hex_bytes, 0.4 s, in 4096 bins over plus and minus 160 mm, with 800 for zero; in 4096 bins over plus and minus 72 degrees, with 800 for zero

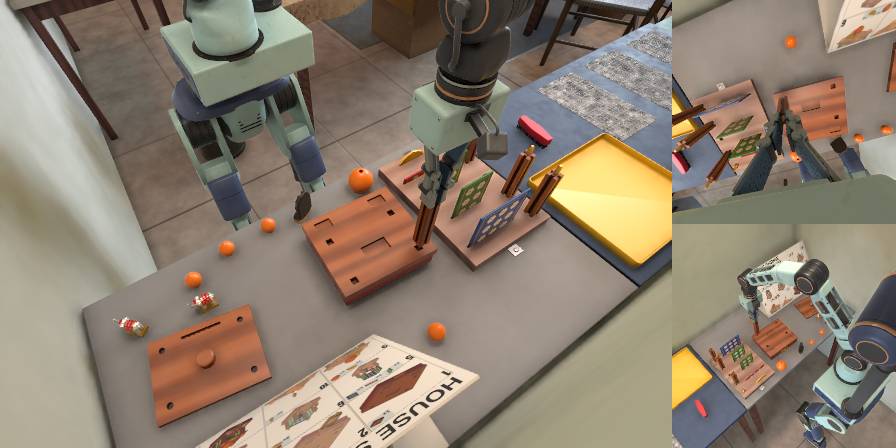R 135 438 368, 0 100 0, -87 0 -48, 7. Base. Camera 629, -3 81 58, 100 4 0

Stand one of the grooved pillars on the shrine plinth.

7FC80083B800800800FF5800800800
